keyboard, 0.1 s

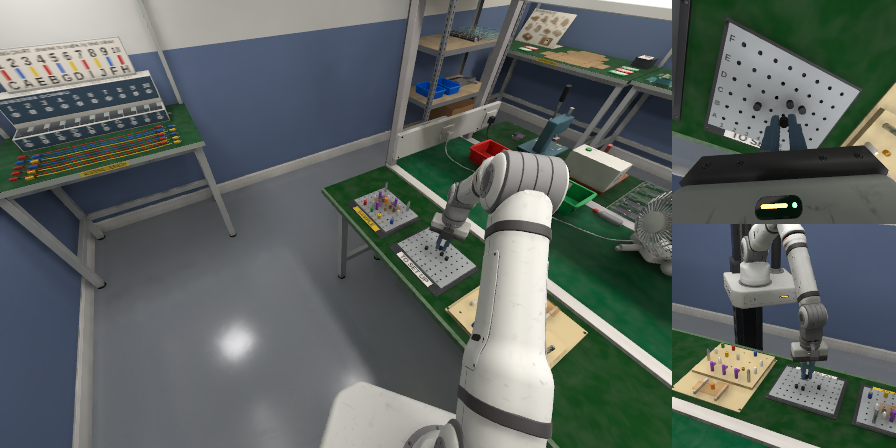R 364 732 601, 0 100 -2, 87 0 -48, 12. Base. Camera 1551, 0 72 70, 100 0 0

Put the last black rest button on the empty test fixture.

> a2 f2 w12 x12
